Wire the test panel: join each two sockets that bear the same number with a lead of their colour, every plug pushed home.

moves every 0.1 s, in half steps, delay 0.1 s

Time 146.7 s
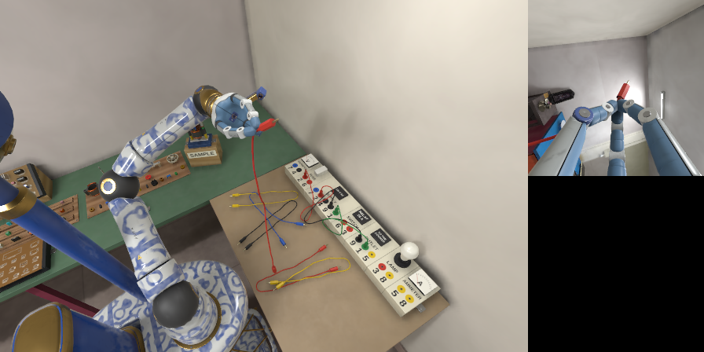C550 R489575350554475419439423484000t500495647i505505649m494506648e392624361

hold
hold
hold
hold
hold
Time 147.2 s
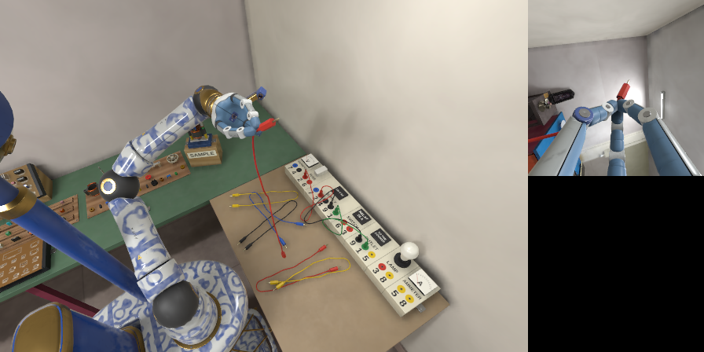C550 R489575350554475419439423484000t500495647i505505649m494506648e392624361

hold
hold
Re503478483
Re506448460
Re514434446
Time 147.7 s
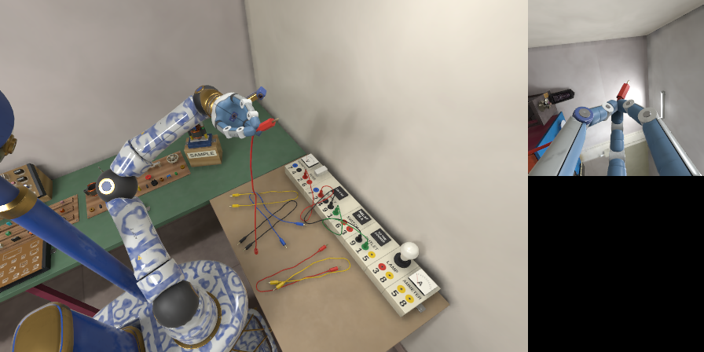C550 R489576351554475419439423484000t500495647i505505649m494506648e392622359

R499498497e523432442
R501498498501502498500e532436442
R501498498e540440444
Re547446444
Re552452447
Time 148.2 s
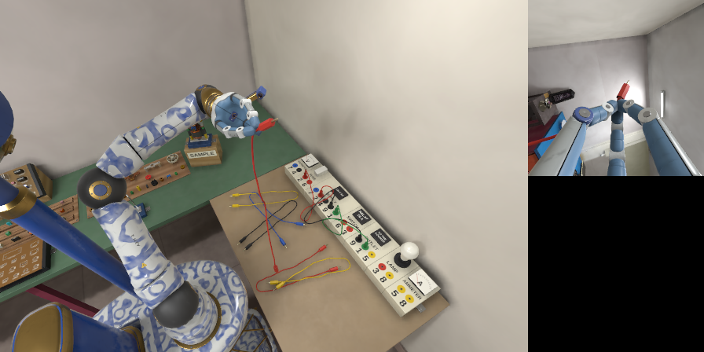C550 R489575351553475419438423484000t500496647i505505649m494506648e399604344

Re554458452
R497510501495500502500e537472466
R492528507485502506500e508492486
R485542515476502507500
R485548519467500509500
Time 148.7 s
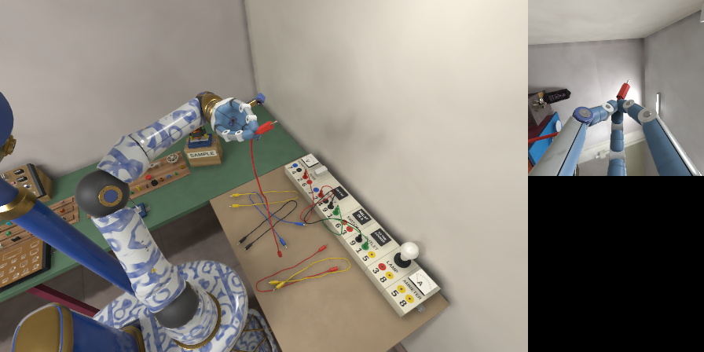C550 R488579352554470421440420490000t500495647i505505649m494506648e409595333

R487548516465500510500
R485548515467500509500
R486546517476500510500
R486544517485502506500
R491546511493500505500
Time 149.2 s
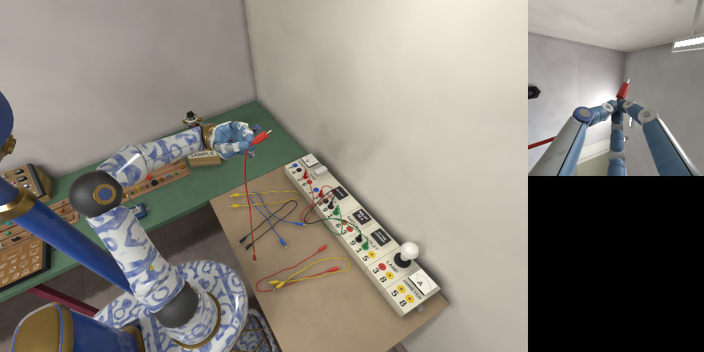C550 R483592357557453433447416513000t500495647i505505649m494506648e404597335

R497554505493498508500
R503566499490494515500
R505580498485490524500
R506588501478488531500
R511590504473488536500
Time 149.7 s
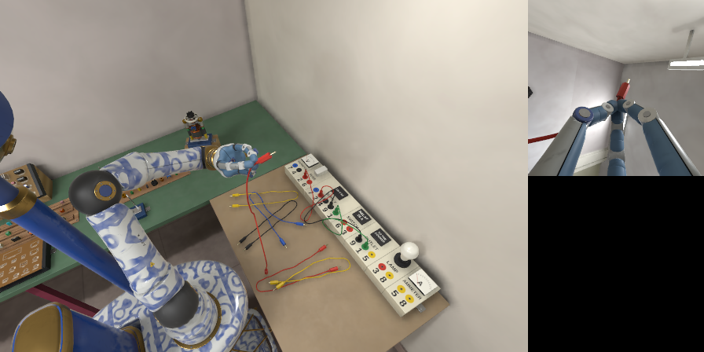C550 R484611358567454442458412522000t500495647i505505649m494506648e401599337

R518588505471486539500t500510495i487491491m512491492
R522582505472484542500t500507496i490492493m509492494
R526576507472484542500
R529574509470484541500
R534570512470484543500t500508496i489492493m510492493
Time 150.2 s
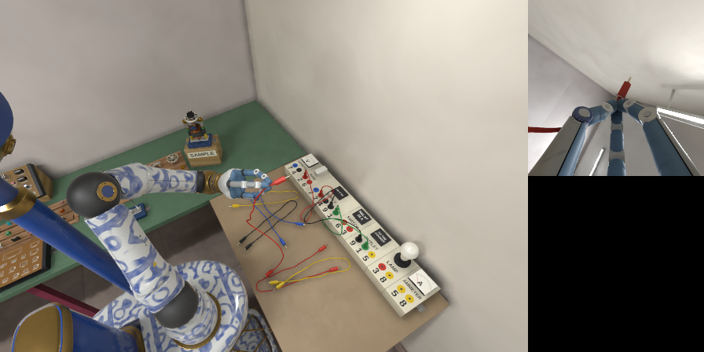C550 R490635361588469464487411544000t500495647i506504649m494505648e402598335

R538562514470484543500t500509496i488492493m511492493
R542558514470484543500
R544556515470484543500i489493493m510492494
R546554516470484543500i488492492m511492493
R549550516470484543500
